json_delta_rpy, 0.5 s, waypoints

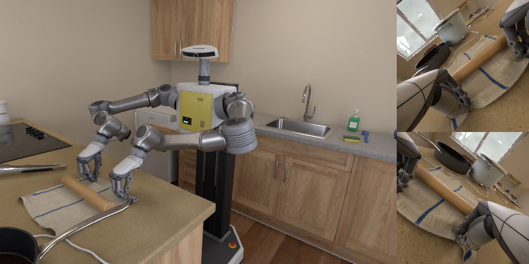R 647 -123 927, 0 0 -100, 100 5 0, 0, tips 17 39 135, 25 54 136, 6 54 135, -12 51 132. L 642 73 927, 0 0 -100, -100 6 0, 0, tips 17 -39 135, 25 -53 135, 7 -54 136, -11 -51 131. Base. Camera 1099 744 1400, -77 -57 -28, -60 80 4

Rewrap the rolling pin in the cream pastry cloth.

{"right": {"position": {"x": 0.2, "y": -0.6, "z": -4.3}, "rotation": {"roll": -0.1, "pitch": 0.0, "yaw": 0.0}, "thumb": {"thumb_x": 4.3, "thumb_y": 34.5, "thumb_z": -14.3}, "index": {"index_x": -5.1, "index_y": -17.0, "index_z": -8.0}, "middle": {"middle_x": -0.9, "middle_y": -6.3, "middle_z": -4.7}, "ring": {"ring_x": 0.0, "ring_y": -0.1, "ring_z": 0.0}}, "left": {"position": {"x": -0.5, "y": 0.2, "z": -5.1}, "rotation": {"roll": 0.0, "pitch": 0.2, "yaw": 0.0}, "thumb": {"thumb_x": 4.3, "thumb_y": -34.6, "thumb_z": -14.3}, "index": {"index_x": -4.2, "index_y": 14.9, "index_z": -6.9}, "middle": {"middle_x": -1.4, "middle_y": 10.8, "middle_z": -6.3}, "ring": {"ring_x": 0.0, "ring_y": -0.2, "ring_z": -0.3}}}
